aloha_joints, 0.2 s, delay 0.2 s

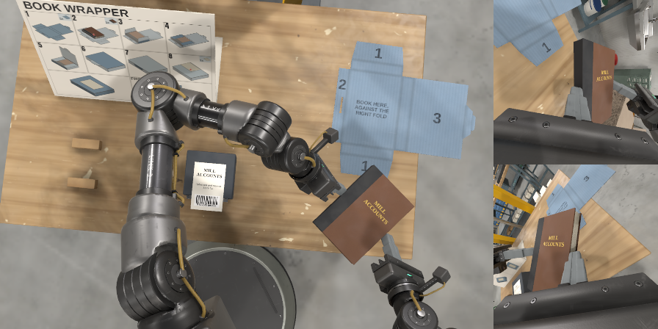R joints 56 11 -58 104 -67 -36 -55, 510 96 149, 30 67 -68, 53 -70 -47, 0. L joints 32 59 -28 130 -66 -15 -36, 468 249 148, 43 -56 -70, -1 -78 62, 0. Torso joints 805. Base. Camera 268 309 1270, 3 7 -100, 89 -46 0
[0.555, 1.026, -0.489, 2.265, -1.153, -0.258, -0.622, 0.00, 0.983, 0.192, -1.018, 1.823, -1.167, -0.621, -0.965, 0.00, 0.805, 0.000, 0.000, 0.000]

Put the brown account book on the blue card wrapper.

[0.553, 1.024, -0.487, 2.267, -1.146, -0.255, -0.624, 0.00, 0.980, 0.189, -1.017, 1.826, -1.161, -0.618, -0.968, 0.00, 0.805, 0.018, 0.000, 0.038]
